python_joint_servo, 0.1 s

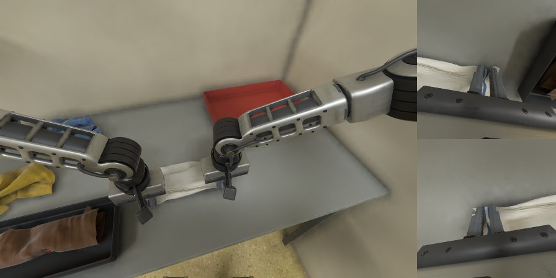R joints 88 18 -117 106 -100 64 -104, 358 -41 15, 1 0 -100, -25 97 -1, 13. L joints 88 43 -122 126 -112 65 -77, 304 159 15, 0 1 -100, -26 97 1, 14. Torso joints 416. Base. Head 0 49. Camera 117 0 487, 66 0 -75, 0 -100 0
right.servo_j([1.543, 0.314, -2.045, 1.845, -1.754, 1.120, -1.813])
right.gripper.move(0.013)
left.servo_j([1.540, 0.757, -2.126, 2.201, -1.958, 1.137, -1.340])
left.gripper.move(0.014)
torso.move(0.416)
base.move(0.000, 0.000, 0.000)
head.move(-0.001, 0.850)

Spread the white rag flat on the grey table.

right.servo_j([1.536, 0.303, -2.045, 1.835, -1.747, 1.118, -1.822])
right.gripper.move(0.009)
left.servo_j([1.534, 0.742, -2.122, 2.185, -1.946, 1.134, -1.344])
left.gripper.move(0.009)
head.move(-0.001, 0.853)
